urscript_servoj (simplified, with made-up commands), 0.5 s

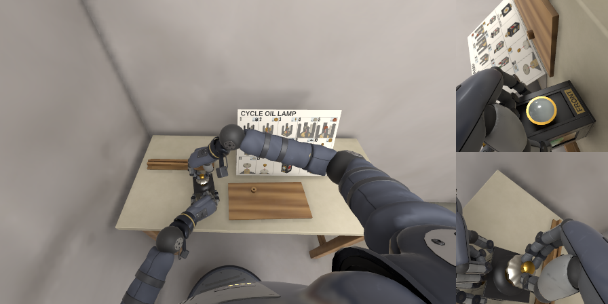R joints 51 30 -68 103 63 -61 -9, 472 -1 159, 1 0 -100, 30 95 0, 10, tips 14 34 124, 24 59 125, 6 59 124, -10 40 58, -21 40 52. L joints -13 12 -31 110 24 -25 -95, 437 3 73, 89 -3 -45, 4 100 0, 44, tips 14 -8 124, 14 -89 125, 6 -45 63, -10 -43 56, -22 -41 51. Torso joints 842. Camera 124 -17 708, 61 -14 -78, -22 -97 0
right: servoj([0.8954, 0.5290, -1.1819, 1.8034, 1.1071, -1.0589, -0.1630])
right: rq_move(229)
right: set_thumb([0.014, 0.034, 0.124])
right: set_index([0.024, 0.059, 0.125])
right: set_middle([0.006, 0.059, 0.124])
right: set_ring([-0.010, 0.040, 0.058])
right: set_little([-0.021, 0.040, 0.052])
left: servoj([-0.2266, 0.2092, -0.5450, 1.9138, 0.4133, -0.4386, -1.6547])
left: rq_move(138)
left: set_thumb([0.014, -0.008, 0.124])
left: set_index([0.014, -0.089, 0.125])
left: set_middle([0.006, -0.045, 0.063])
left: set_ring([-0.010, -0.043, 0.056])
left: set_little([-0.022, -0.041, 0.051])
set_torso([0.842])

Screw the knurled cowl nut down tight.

right: servoj([0.7008, 0.3403, -1.1243, 1.9734, 0.2525, -1.5750, 1.0097])
right: rq_move(255)
right: set_thumb([0.017, 0.046, 0.120])
right: set_index([0.023, 0.055, 0.123])
right: set_middle([0.006, 0.055, 0.122])
right: set_ring([-0.011, 0.041, 0.056])
right: set_little([-0.022, 0.042, 0.051])
left: servoj([-0.2246, 0.2110, -0.5457, 1.9103, 0.4166, -0.4360, -1.6546])
left: rq_move(178)
left: set_thumb([0.016, -0.029, 0.123])
left: set_index([0.016, -0.069, 0.125])
left: set_ring([-0.011, -0.042, 0.056])
left: set_little([-0.021, -0.041, 0.051])
